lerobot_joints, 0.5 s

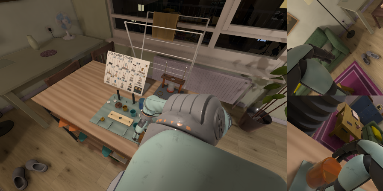R joints -32 42 7 120 104 -89 -50, 175 -331 75, 0 0 -100, 26 97 0, 61, tips 13 3 105, 20 77 106, 6 77 105. L joints 81 86 -47 106 118 -103 73, 461 319 527, 0 0 -100, -100 0 0, 81, tips 13 10 103, 18 -89 104, 3 -90 105. Torso joints 424. Base. Head -63 46. Camera 30 -72 698, 31 -62 -72, -89 -46 0
{"right_j1.pos": -32.4, "right_j2.pos": 41.9, "right_j3.pos": 7.3, "right_j4.pos": 120.2, "right_j5.pos": 103.7, "right_j6.pos": -88.8, "right_j7.pos": -49.7, "right_grip.pos": 76, "right_thumb_x.pos": 12.6, "right_thumb_y.pos": 2.7, "right_thumb_z.pos": 104.7, "right_index_x.pos": 19.8, "right_index_y.pos": 76.5, "right_index_z.pos": 105.5, "right_middle_x.pos": 5.6, "right_middle_y.pos": 76.7, "right_middle_z.pos": 105.4, "left_j1.pos": 81.3, "left_j2.pos": 86.1, "left_j3.pos": -46.7, "left_j4.pos": 106.0, "left_j5.pos": 118.4, "left_j6.pos": -103.0, "left_j7.pos": 73.2, "left_grip.pos": 100, "left_thumb_x.pos": 12.7, "left_thumb_y.pos": 10.3, "left_thumb_z.pos": 103.3, "left_index_x.pos": 17.8, "left_index_y.pos": -89.0, "left_index_z.pos": 104.3, "left_middle_x.pos": 3.4, "left_middle_y.pos": -89.5, "left_middle_z.pos": 105.2, "t1.pos": 423.9, "forward.pos": 0.0, "left.pos": 0.0, "turn_left.pos": 0.0, "pan.pos": -62.9, "tilt.pos": 45.8}

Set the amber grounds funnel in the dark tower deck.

{"right_j1.pos": -32.4, "right_j2.pos": 41.9, "right_j3.pos": 7.3, "right_j4.pos": 120.2, "right_j5.pos": 103.6, "right_j6.pos": -88.8, "right_j7.pos": -49.7, "right_grip.pos": 58, "right_thumb_x.pos": 12.7, "right_thumb_y.pos": 9.5, "right_thumb_z.pos": 104.7, "right_index_x.pos": 19.8, "right_index_y.pos": 69.2, "right_index_z.pos": 105.5, "right_middle_x.pos": 5.5, "right_middle_y.pos": 67.5, "right_middle_z.pos": 105.4, "left_j1.pos": 81.3, "left_j2.pos": 86.1, "left_j3.pos": -46.7, "left_j4.pos": 106.0, "left_j5.pos": 118.4, "left_j6.pos": -103.0, "left_j7.pos": 73.2, "left_grip.pos": 100, "left_thumb_x.pos": 12.7, "left_thumb_y.pos": 10.3, "left_thumb_z.pos": 103.3, "left_index_x.pos": 17.8, "left_index_y.pos": -89.0, "left_index_z.pos": 104.3, "left_middle_x.pos": 3.4, "left_middle_y.pos": -89.5, "left_middle_z.pos": 105.2, "t1.pos": 423.9, "forward.pos": 0.0, "left.pos": -0.1, "turn_left.pos": 0.0, "pan.pos": -62.8, "tilt.pos": 45.8}
